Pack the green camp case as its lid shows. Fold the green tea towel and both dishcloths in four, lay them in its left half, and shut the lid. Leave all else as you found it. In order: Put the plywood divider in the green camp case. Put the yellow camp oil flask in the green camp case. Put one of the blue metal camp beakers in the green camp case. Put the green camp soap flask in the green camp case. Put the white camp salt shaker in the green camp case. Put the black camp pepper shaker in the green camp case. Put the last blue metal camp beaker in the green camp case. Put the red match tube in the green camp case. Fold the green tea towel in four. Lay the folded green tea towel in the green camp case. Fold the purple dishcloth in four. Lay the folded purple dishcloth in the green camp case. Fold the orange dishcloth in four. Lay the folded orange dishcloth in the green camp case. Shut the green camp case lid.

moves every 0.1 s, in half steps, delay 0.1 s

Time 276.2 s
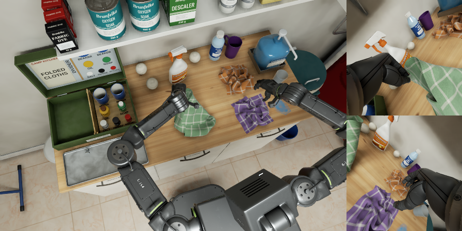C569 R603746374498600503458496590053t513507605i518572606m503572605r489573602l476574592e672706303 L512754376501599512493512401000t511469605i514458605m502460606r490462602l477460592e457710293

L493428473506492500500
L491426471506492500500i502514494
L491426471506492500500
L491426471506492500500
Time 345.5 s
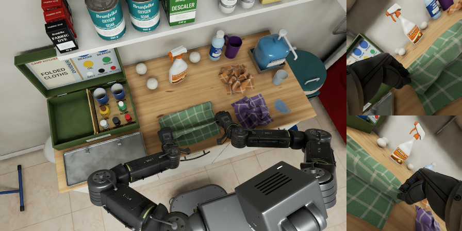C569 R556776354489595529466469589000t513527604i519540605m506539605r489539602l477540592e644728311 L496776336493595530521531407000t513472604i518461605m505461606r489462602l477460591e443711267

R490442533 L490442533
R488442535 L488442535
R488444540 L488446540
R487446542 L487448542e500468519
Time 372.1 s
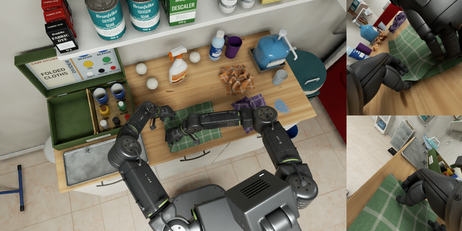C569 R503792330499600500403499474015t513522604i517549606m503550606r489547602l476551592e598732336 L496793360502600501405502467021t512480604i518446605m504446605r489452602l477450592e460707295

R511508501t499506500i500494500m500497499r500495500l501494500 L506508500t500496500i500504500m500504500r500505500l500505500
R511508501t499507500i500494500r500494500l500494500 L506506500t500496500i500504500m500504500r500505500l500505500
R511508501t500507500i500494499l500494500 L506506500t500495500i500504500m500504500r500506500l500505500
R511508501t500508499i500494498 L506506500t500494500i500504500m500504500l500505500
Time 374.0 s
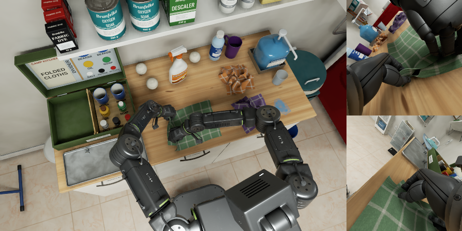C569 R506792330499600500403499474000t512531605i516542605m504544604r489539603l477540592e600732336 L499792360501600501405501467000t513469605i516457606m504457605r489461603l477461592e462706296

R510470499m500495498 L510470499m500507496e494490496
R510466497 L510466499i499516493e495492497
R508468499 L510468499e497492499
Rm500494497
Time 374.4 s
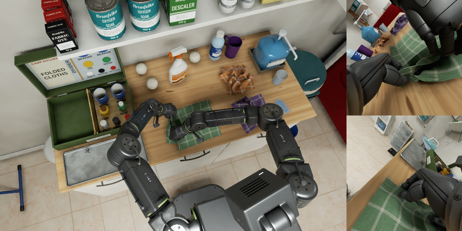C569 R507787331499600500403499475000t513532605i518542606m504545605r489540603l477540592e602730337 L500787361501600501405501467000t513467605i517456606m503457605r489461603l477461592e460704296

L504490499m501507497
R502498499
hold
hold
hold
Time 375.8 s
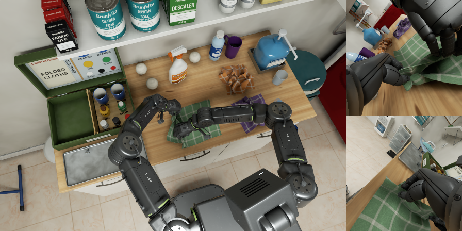C569 R513781333495600499404495474000t513532605i518542606m503545605r489540603l477540592e609727338 L506780363500600500405500467000t513466604i518456606m503458605r489461603l477461592e462700296

R532486506498500507500 L532482506500498500500
R533488506499500509500 L533484506
R534490508497500509500 L534488508500496500500
R537492509497500511500 L532490508
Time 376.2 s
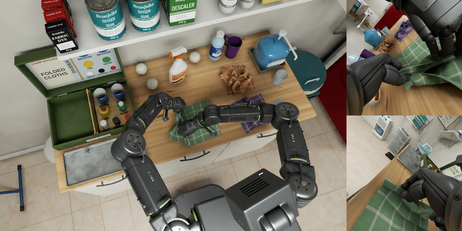C569 R518779334490600498404490474000t513532605i518542606m503545605r489540603l477540592e616727337 L511777364500600500406500467000t513466604i518456606m503458605r489461603l477461592e465698298

R537494509497500511500 L534492508
R536496507497500511500 L534492508500498500500
R532496506497500509500 L532492506
R527498506496500508500 L527494506502496499500
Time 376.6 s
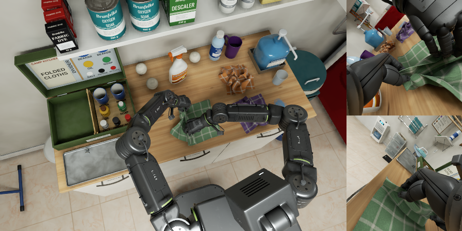C569 R524778336483599496405483474000t513532605i518542606m503545605r489540603l477540592e625728335 L517776366500600499406500465000t513466604i518456606m503458605r489461603l477461592e469697300

R521496506497500505500 L520496504
R516496503499500504500 L515498501
Re508496498 L508498499
L504498499500500500500
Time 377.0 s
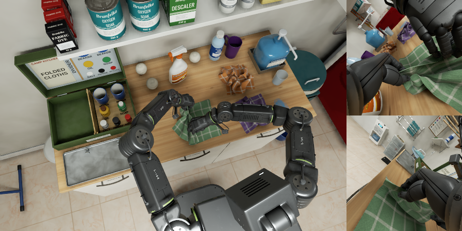C569 R528777337480598495406479474000t513532605i518542606m503545605r489540603l477540592e630729333 L520775367500600500407500464000t513466604i518456606m503458605r489461603l477461592e471696301

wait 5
R499500496
hold
hold
hold
R506500500499500503500 L506500500499500503500
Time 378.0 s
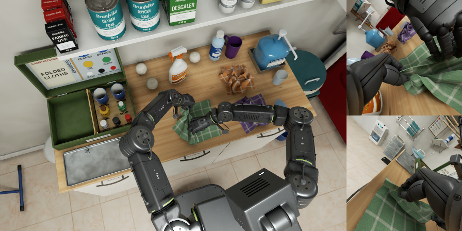C569 R528777337480598495406479474000t513532605i518542606m503545605r489540603l477540592e630729333 L521775367500600500407500464000t513466604i518456606m503458605r489461603l477461592e472696302

R516500503498500507500 L513500502e513510506
R526502508497500509500 L523502507499498504500e520514510
R531504511496500512500 L528502510499496504500e525512513
R533504512496500514500 L531504511497496505500e532514515
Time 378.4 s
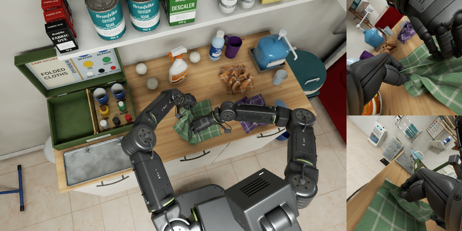C569 R531778338476597494407475475000t513532605i518542605m503545605r489540603l477540592e633730332 L523776368498600499407498463000t513466604i518456606m503458605r489461603l477461592e473697302

R534504514496500514500 L531504511497498505500e535516516
R534506514496500514500 L531508511498498507500e534520514
R533508512496500514500 L531508511
R531512511496500514500 L531512511499496504500
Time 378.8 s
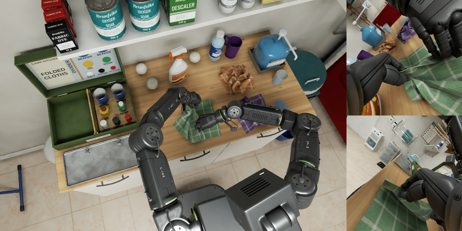C569 R537779341468594491409467475000t513532605i518542605m503545605r489540603l477540592e639733328 L529777371495600497408494462000t513466604i518456606m503458605r489461603l477461592e479699305

R531516511496500514500 L527514510499496504500e532528513
R529518512496500512500 L527518510e526536508
R529520512497500511500 L527520510501498502500e524540509
R527522510497500511500e508518487 L524522509501496502500e530538507
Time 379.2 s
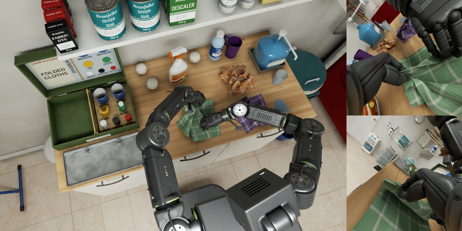C569 R542781343460591489412458476000t513532605i518542605m503545605r489540603l477540592e643737324 L534780373492600497409492460000t513466604i518456606m503458605r489461603l477461592e484703307

R524522509497500511500e509522482 L523522507499496503500
R521518508497500509500 L521518508
R521518506499500509500 L521518506501498502500
R516514503498500507500 L516514503501498502500e522528503
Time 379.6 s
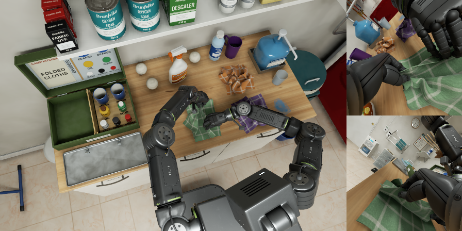C569 R546785345454588487415452477000t513532605i518542605m503545605r489540603l477540592e645740320 L538784375491600495410490459000t513466604i518456606m503458605r489461603l477461592e489708308

R509510503 L511510501e516528503
R504504501
hold
hold
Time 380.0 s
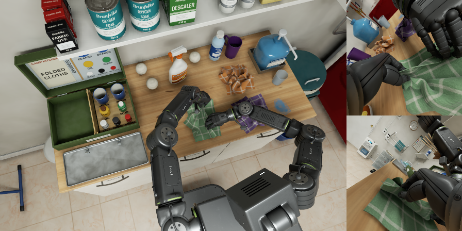C569 R548787346452587487416450477000t513532605i518542605m503545605r489540603l477540592e646742319 L540786376490599495410489458000t513466604i518456606m503458605r489461603l477461592e492712309

hold
hold
hold
L497498497
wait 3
Ll500499500
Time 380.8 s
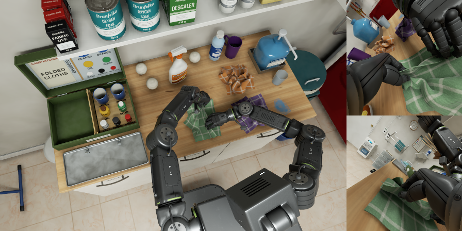C569 R548787346452587487416450477000t513532605i518542605m503545605r489540603l477540592e646742318 L540786376490599496410489458000t513466604i518456606m503458605r489461603l477461592e492712308

Rt502517493i499493497m500500499r500505500l498505501 Lt502485493i499508497m500500499r500494501l498495501
Rt500498498i500510500m500511500r499516501l497517502 Lt500504499i500491500m500487500r499486501l498483502
Rt500484500i500519501m500516501r500521501l499522500 Lt499518500i500481499m500480500r499478500l500476500
Rt500480500i499521499m500517500r500519499l501519499 Lt500522501i499480500r500480499
Ri499516499m500510500r502510498l502510498 Lt500517501i499485499m500488500r501488499l502491499
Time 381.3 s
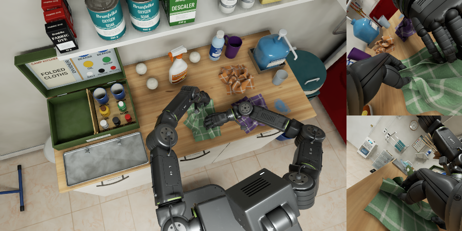C569 R548787346452587487416450477019t513524604i518554606m503557605r488557604l475558593e646742318 L540786376490599496410489458018t513475604i518445606m503443605r488444603l475441593e492712308

Rt500493500i499507499r501505498l502506499 Lt500507500i500494499m500495500r501494499l501495499
Rt500499500
Rr500501500
hold
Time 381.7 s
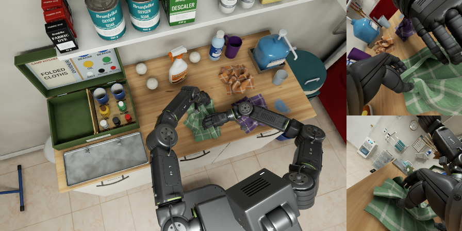C569 R548787346452587487416450477039t513514604i517565605m503564605r489565602l477566592e646742318 L540786376490599496410489458038t513486604i518435605m503436605r489435602l476434592e492712308

Ri500499500
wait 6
R506498498 L506498498
R513498502 L513498500
R520496504 L520496502
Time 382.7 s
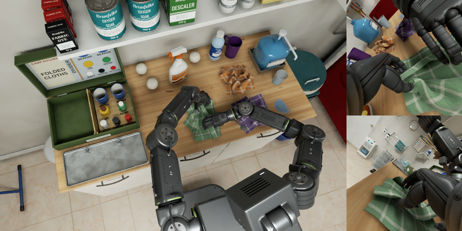C569 R548787346452587487416450477038t513514604i517564605m503564605r489565602l477566592e646742318 L540786376490599496410489458038t513486604i518435605m503436605r489435602l476434592e492712308

R523494505 L524494503e524518503
R525490506 L527488504e523518501
R525484505 L524484503
R523474505 L522472503
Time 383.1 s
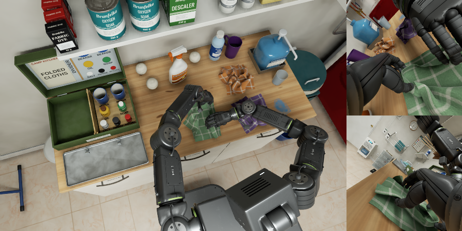C569 R553786348452587487416450477038t513514604i517564605m503564605r489565602l477566592e649741317 L544785377490599495410489458038t513486604i518435605m503436605r489435602l476434592e495714309

R520462504 L521462501e516498503
R516446503 L518446503e506490500
R511438501 L511440501e497488499
R506452498 L504452499e499490503
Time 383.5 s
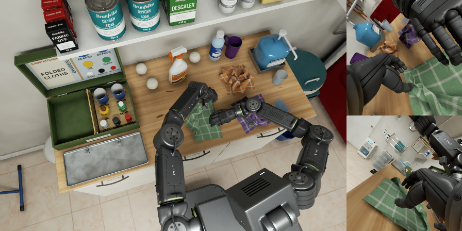C569 R557780349452587487416450477038t513514604i517564605m503564605r489565602l477566592e652738317 L548779378490599495410489458038t513486604i518435605m503436605r489435602l476434592e498713309

Le501500502
hold
R497498499 L499496496
hold
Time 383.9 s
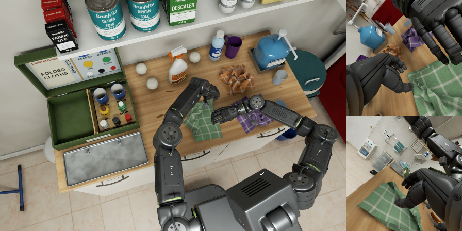C569 R557774349452587487416450477038t513514604i517564605m503564605r489565602l477566592e653735317 L549773379490599495410489458038t513486604i518435605m503436605r489435602l476434592e496711309

hold
hold
hold
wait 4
Le502524499
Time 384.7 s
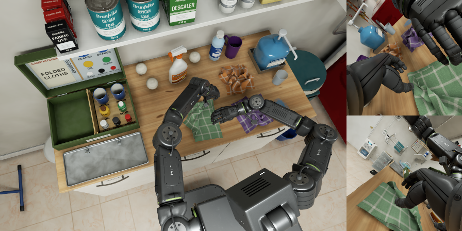C569 R557775349452587487416450477038t513514604i517564605m503564605r489565602l477566592e653735317 L549773379490599496410489458038t513486604i518435605m503436605r489435602l476434592e496711309

Le502536499
Le501546496
R497498497t500501500i500499500m500499500r500498500l500499500 Le502542493
R495496497t500502500m501500500r500497500l500497500 L482490491501494497500
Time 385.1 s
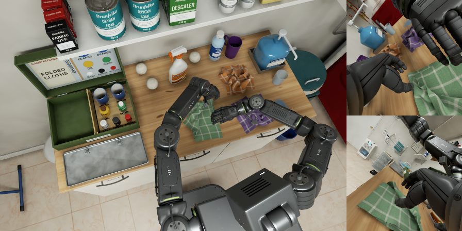C569 R557774349452587487416450477038t513514604i517564605m503564605r489565602l477566592e653735317 L549773379490599496410489458038t513486604i518435605m503436605r489435602l476434592e496715309

R494496496501502496500t500510499i500495500m500498500r500497500 L463480485503490495500
R490494495504504492500t500503500i500497500m500497500 L440464478504482492500
R487492494504504488500t500507499i500496500 L420454469505478490500
R479492494504504488500t500498500i501500500 L410450464507474489500
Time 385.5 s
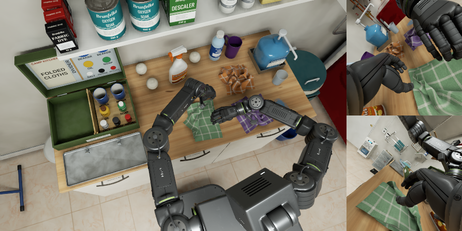C569 R556774349454588488415453478029t513520604i517560605m503562605r490562602l477564592e653734317 L542769377493600497413493451038t513486604i518435605m503436605r489435602l476434592e487718307

R473494494504506486500i500501500 L408454458506472487500e382488448
R472496497503504489500t500496501 L424464462507476489500
R476496497503504491500 L443476466506482492500
R483498499502502493500 L459486471504486494500e451510466
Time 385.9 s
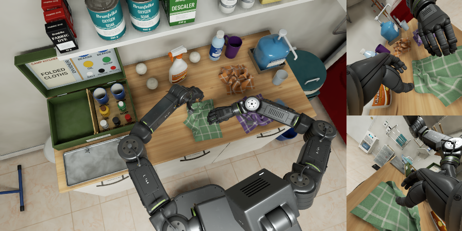C569 R552773349461592491411460479031t513518604i517561605m503561605r490562602l477564592e651732320 L528762371500600501421501438038t513486604i518435605m503436605r489435602l476434592e466715298

R485500499502502493500 L470490472503488495500e465552465
R485500499502502493500 L472490473503488495500e491620461
R475500500503502489500 L453488465506482494500e508670442
R465502501503502484500 L427486452508474493500e523684423
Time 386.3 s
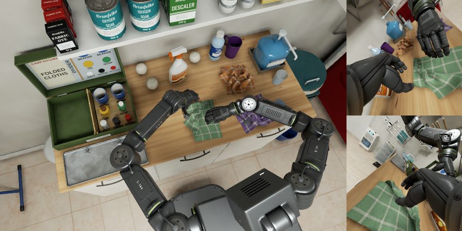C569 R550774349465593492409464480031t513517605i517561605m503561605r490562602l477564592e649732322 L523760366504600504426505433038t513486604i518435605m503436605r489435602l476434592e458722292

R453502503505504482500 L407486442511466490500e528664411
R448504502505504482500 L401488436511464490500e527632409
R448506502505504482500 L411492441511468490500e517594418
R449510504505504482500e442486536 L443496460507480496500e508552449
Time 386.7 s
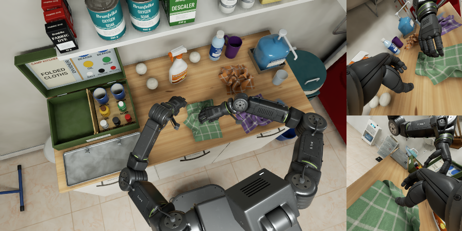C569 R542775350475597495405474481031t513517605i517561605m503561605r490562602l477564592e642730327 L508757357508599512441515421038t513486604i518435605m503435605r489435602l476434592e462752277

R461508504504504486500 L475500481
hold
hold
L503498497
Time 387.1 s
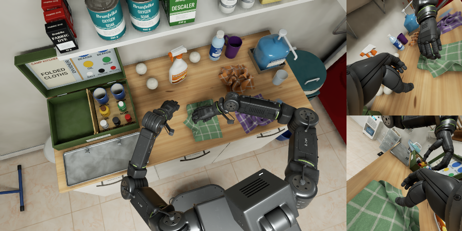C569 R536776351482598497403482483031t513517605i517561605m503561605r490561602l477564592e634728332 L502757354509598515446517417038t513486604i518435605m503435605r489435602l476434592e463758270

hold
hold
hold
R499500498
R501500497 L502500499
